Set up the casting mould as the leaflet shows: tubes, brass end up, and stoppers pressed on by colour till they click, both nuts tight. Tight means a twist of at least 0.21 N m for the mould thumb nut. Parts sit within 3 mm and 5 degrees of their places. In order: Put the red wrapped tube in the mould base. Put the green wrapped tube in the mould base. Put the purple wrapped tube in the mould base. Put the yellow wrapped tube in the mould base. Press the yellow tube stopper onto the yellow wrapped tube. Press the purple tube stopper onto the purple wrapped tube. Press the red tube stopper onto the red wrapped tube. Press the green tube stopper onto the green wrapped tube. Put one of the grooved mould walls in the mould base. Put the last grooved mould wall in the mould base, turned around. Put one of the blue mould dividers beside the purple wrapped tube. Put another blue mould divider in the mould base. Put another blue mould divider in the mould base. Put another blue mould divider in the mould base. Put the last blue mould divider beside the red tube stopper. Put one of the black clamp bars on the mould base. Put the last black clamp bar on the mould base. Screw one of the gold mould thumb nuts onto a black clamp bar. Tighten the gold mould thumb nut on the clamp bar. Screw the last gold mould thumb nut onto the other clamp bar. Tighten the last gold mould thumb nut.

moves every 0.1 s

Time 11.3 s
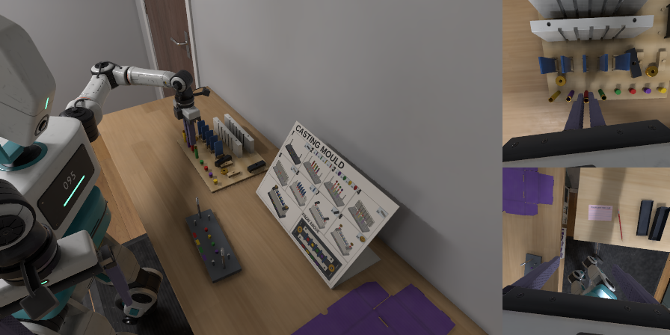C542 R432633300500600500415500447128e387599251 L438692499500600501560500420012e365630516

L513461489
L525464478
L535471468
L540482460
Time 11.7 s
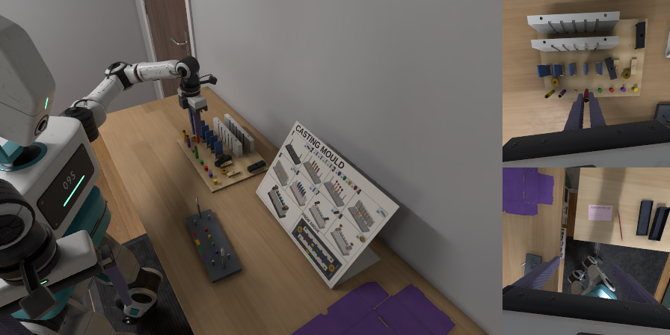C542 R432633300500600500415500447128e387599251 L449677490500600501560501420013e382631516

L540492454e556500486
L537500450e551499483
L533505448e548499480
L527508445
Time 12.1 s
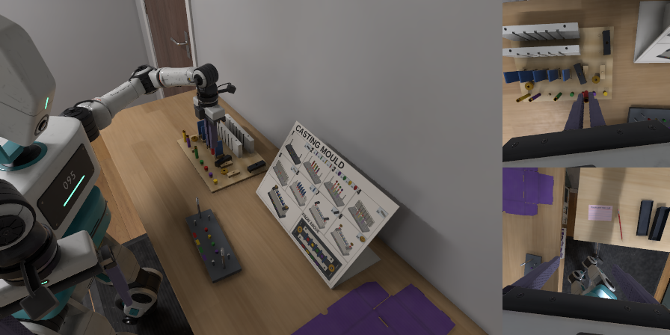C542 R432633300500600500415500447128e387599251 L465676469499600501560501420012e406631508

L522509443
L516510441
L510509440
L503509440
